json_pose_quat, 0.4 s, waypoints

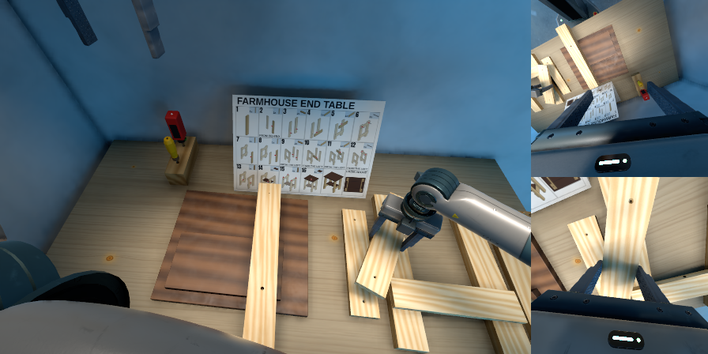R 532 -212 92, 0 0 -100, -21 -98 0, 77. L 469 400 590, 0 0 -100, 0 100 0, 128. Base. Head 19 53. Camera 126 25 802, 57 19 -80, 32 -95 0
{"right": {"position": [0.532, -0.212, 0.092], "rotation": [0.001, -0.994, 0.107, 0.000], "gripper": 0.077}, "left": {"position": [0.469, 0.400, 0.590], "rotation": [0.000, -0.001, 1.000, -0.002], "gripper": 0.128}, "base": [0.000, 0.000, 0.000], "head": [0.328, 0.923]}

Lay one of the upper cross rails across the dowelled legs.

{"right": {"position": [0.590, -0.281, 0.102], "rotation": [0.001, -0.932, 0.362, -0.006], "gripper": 0.067}, "left": {"position": [0.469, 0.400, 0.589]}, "base": [0.000, 0.000, 0.001]}
